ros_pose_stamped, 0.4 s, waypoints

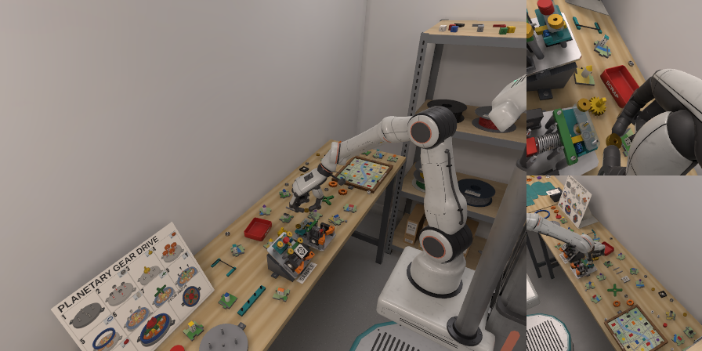R 586 -48 93, 1 -2 -100, 75 66 0, 6, tips 25 47 155, 25 85 156, 9 64 89, -14 61 80, -31 59 72. Base. Camera 3 916 1004, 54 -65 -54, -80 -60 -8
pose: {position: {x: 0.5856, y: -0.0476, z: 0.0928}, orientation: {x: 0.413, y: 0.911, z: -0.007, w: 0.010}}
gripper: {position: 0.0061}
thumb: {thumb_x: 0.0246, thumb_y: 0.0471, thumb_z: 0.1546}
index: {index_x: 0.0252, index_y: 0.0852, index_z: 0.1561}
middle: {middle_x: 0.0089, middle_y: 0.0638, middle_z: 0.0886}
ring: {ring_x: -0.0141, ring_y: 0.0605, ring_z: 0.0795}
little: {little_x: -0.0311, little_y: 0.0594, little_z: 0.0720}
base: {forward: 0.0000, left: 0.0000, turn_left: 0.000}

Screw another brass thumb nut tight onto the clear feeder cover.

pose: {position: {x: 0.5823, y: -0.0324, z: 0.0752}, orientation: {x: 0.340, y: 0.940, z: 0.002, w: 0.002}}
gripper: {position: 0.0000}
thumb: {thumb_x: 0.0249, thumb_y: 0.0521, thumb_z: 0.1529}
index: {index_x: 0.0261, index_y: 0.0806, index_z: 0.1540}
middle: {middle_x: 0.0089, middle_y: 0.0638, middle_z: 0.0885}
ring: {ring_x: -0.0143, ring_y: 0.0609, ring_z: 0.0794}
little: {little_x: -0.0305, little_y: 0.0594, little_z: 0.0719}
base: {forward: -0.0001, left: 0.0000, turn_left: 0.000}
